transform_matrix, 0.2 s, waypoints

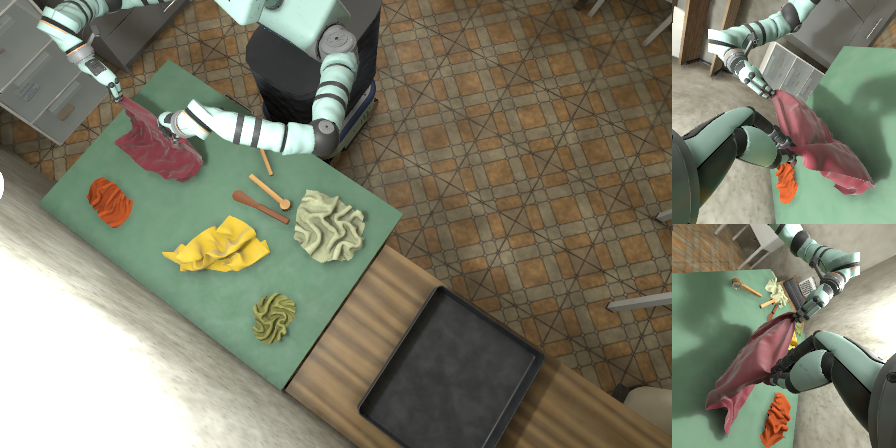R 629 -183 180, 26 13 -96, 4 99 14, 0, tips 13 32 105, 18 42 106, 4 39 105. L 629 16 180, 27 -13 -96, -4 99 -14, 0, tips 9 -33 104, 18 -40 105, 4 -44 106. Base. Camera 797 667 1245, -20 -15 -97, -57 82 -1
right matrix: -0.964 0.042 0.264 0.629 0.078 0.989 0.126 -0.183 -0.256 0.142 -0.956 0.180; gripper: 0.000; thumb: 0.013 0.032 0.105; index: 0.018 0.042 0.106; middle: 0.004 0.039 0.105
left matrix: -0.962 -0.041 0.268 0.629 -0.077 0.989 -0.126 0.016 -0.260 -0.142 -0.955 0.180; gripper: 0.000; thumb: 0.009 -0.033 0.104; index: 0.018 -0.040 0.105; middle: 0.004 -0.044 0.106
base: 0.000 0.000 0.000

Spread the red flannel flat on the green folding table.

right matrix: -0.973 0.038 0.228 0.607 0.063 0.993 0.104 -0.183 -0.223 0.116 -0.968 0.157; thumb: 0.018 0.067 0.085; index: 0.015 0.018 0.092; middle: 0.004 0.027 0.098
left matrix: -0.972 -0.036 0.230 0.607 -0.062 0.992 -0.106 0.017 -0.225 -0.118 -0.967 0.157; thumb: 0.017 -0.067 0.085; index: 0.015 -0.018 0.092; middle: 0.004 -0.030 0.098
